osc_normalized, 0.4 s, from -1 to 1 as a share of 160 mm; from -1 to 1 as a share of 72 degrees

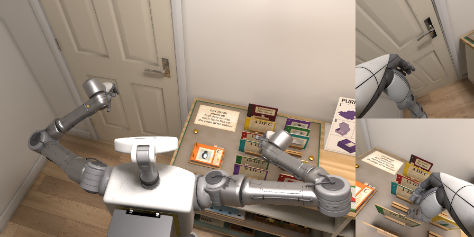R 433 -422 201, -9 27 -96, 97 -18 -14, 17, tips 16 34 134, 25 67 135, 6 68 135, -11 67 131. L 585 335 291, 0 0 -100, -100 0 0, 104, tips 9 10 133, 25 -112 135, 7 -113 135, -11 -113 131. Base. Camera -467 -243 1523, 61 14 -78, 15 -99 -6

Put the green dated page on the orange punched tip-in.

[-0.114, -0.100, -0.335, 0.003, -0.092, 0.019, 0.67, 0.000, 0.000, 0.000, 0.000, 0.000, 0.000, 0.000, 0.000, 0.000, 0.000, 0.000, 0.000, -0.002, 0.000, 0.001, 0.000, 0.000, 0.000, -1.00, 0.000, 0.000, 0.000, 0.000, 0.000, 0.000, 0.000, 0.000, 0.000, 0.000, 0.000, 0.000, 0.000, 0.000, 0.000]
